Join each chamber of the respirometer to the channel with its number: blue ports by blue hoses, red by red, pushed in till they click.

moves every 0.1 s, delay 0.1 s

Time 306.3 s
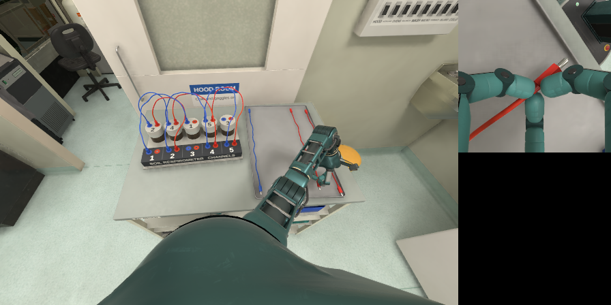C554 R596668332496593463409481464007t500491636i513508634m490506636e541619297 E492554

Rt500505497i497498499m508495495
Rt500504498i499500500m506497496
Rt500505497i499499499m507496495
Rt500506496i499499499m508495494
R500498500t500504497i501500500m506496496
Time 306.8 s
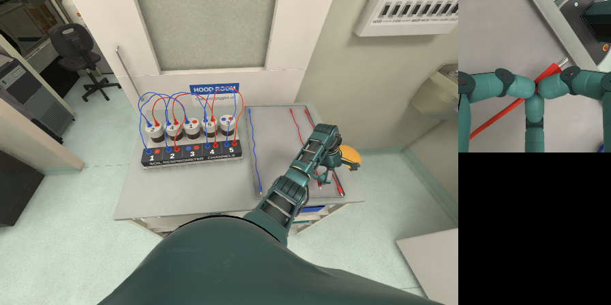C554 R596667332496593462409481464006t500491636i511507633m491505637e541618297 E492554

R500488502502501498500
R499475505504503497500i501501501
R498462508506504495500
R498451510507505494500
R498446511508505494500t500505497i499500500
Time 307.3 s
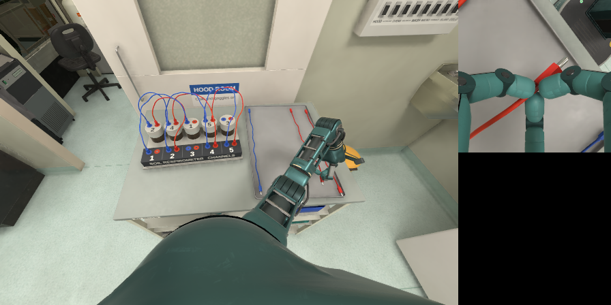C554 R596654335500595469406489467006t500491636i512507633m491505637e540617298 E492554

R499446512509505493500i498499500m508495495
R498446511509505493500t500506496i497499499m509495494
R497446511509505493500
R496447512509504493500t500505497i501500501m507496496
R494447512510504493500
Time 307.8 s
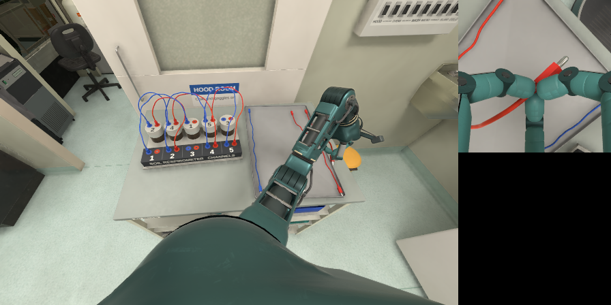C554 R595628341510598484403505475004t500491637i510506633m491505637e541611303 E492554

R492447513510504492500
R489448513510504492500m508496495
R487449514511504493500t500507496i499499499m509495494
R485450515511504493500t500507495i498499498m510494493
R483450514511504493500
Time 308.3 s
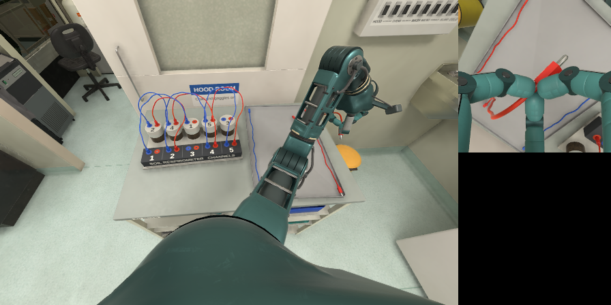C554 R591599349523597502404523485005t500491637i511506634m491505638e540600311 E492554

R480451513511504493500t500505497i501500501m507496495
R474454509512504493500
R467458505512504492500
R460467497512504493500t500506496m508495494
R454476489512504494500t500507495i499499499m509495493
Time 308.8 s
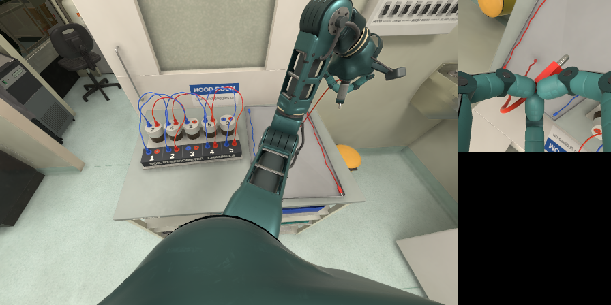C554 R576572355539589522408540500004t500491638i510506633m491505638e528589322 E492554

R450485483511504496500t500508495i498499499m510494493
R448491480510504497500t500508494i497498498m511493491
R448495479510504498500t500509493i496498497m512493490
R449496479510503500500t500510493i496498497m514492489
R448497480509502502500
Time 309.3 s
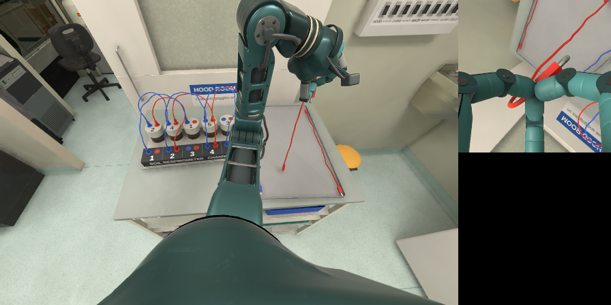C554 R552565347547580537412544515002t500492638i508505632m491505638e509592326 E492554

R448498480509501503500i497498498
R448499481510500504500
R448499481510500505500
R448500482509500505500
R448501482509499505500
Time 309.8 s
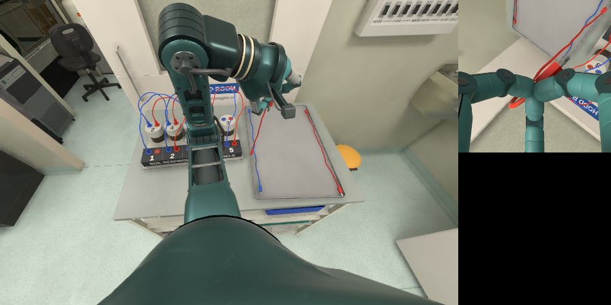C554 R524563337543574552410535524002t500492638i508504632m491505638e480591325 E492554

R448501483509498505500
R447501483509498506500
R448503483509498506500
R449507483510498506500
R451515485510497507500
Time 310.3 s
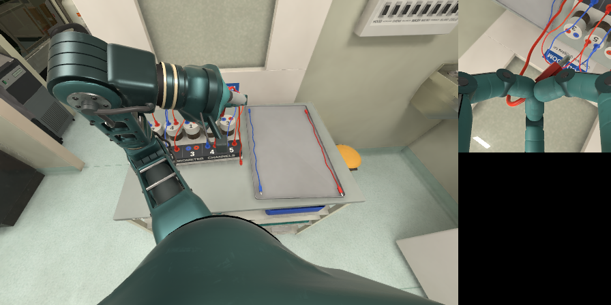C554 R493564327533566567406520527002t500492638i508504632m491505638e443594303 E492554

R454523487510497507500m513493490
R460532491509497506500t500509494i499499499m512493491
R465540496509496505500t500510493i498499498m513493490
R470544506507495500500i497498498m514492489
R474544515504493494500
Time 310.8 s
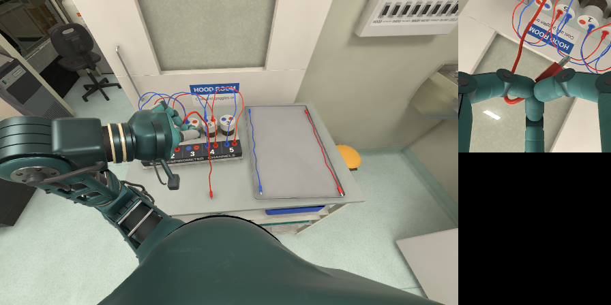C554 R471578323523556579403506524002t500492638i508504632m491505638e439612283 E492554

R476544520502492490500
R476544522502492489500
R475543523502493491500
R474542524501494493500
R472541525500495494500
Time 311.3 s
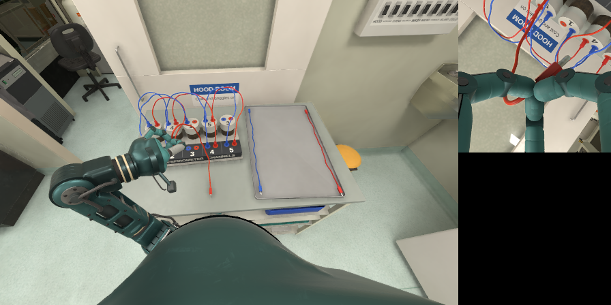C554 R458602333521548585403521512002t500492638i507504632m491505638e456635269 E492554

R471539527499496495500
R469535529499496496500
R467531531499496497500
R464528532499496497500
R463526533499496497500
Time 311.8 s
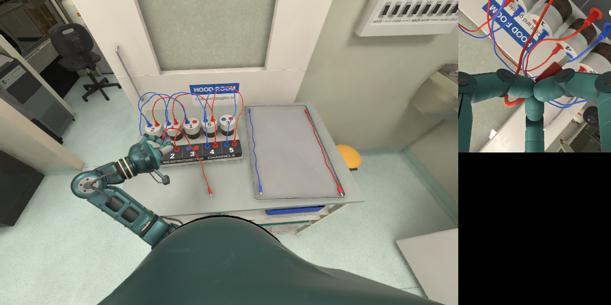C554 R442622347520547586405530505002t500492638i507504632m491505638e460637269 E492554

R464527533499496497500
R466529532499495497500
R469532531499495498500
R471534529499495498500
R478530523499495499500
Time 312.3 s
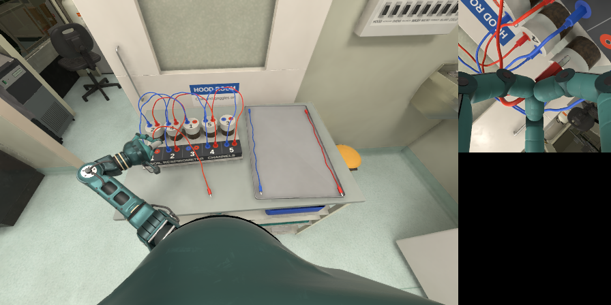C554 R423639364517547587407536499002t500492638i507504632m491505638e451628277 E492554

R485523517499495499500
R492512510
R497503503
Ri498499499m513493491
Rt500507495i501501500m509495493
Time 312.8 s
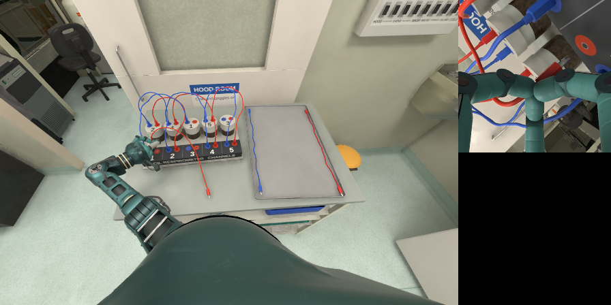C554 R416650371513547587408538493002t500492638i507504632m491505638e446621282 E492554

Rt500506496i502501501m508495494
hold
R500499501
R500499501
hold
